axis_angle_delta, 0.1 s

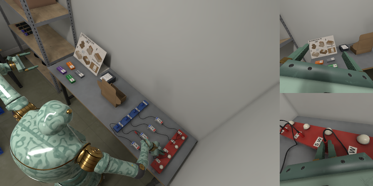R 467 -615 50, 29 -78 -55, -94 -34 0, 12. L 391 633 402, 95 -29 -7, -30 -86 -41, 110. Base. Camera -87 -441 1394, 58 18 -80, 50 -85 17

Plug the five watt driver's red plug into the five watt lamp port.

right position: 0.0 0.1 0.0; rotation: 0.93 0.33 0.17 1.2; gripper: 2.7
left position: 0.1 -0.1 0.1
base: 0.0 0.0 0.0
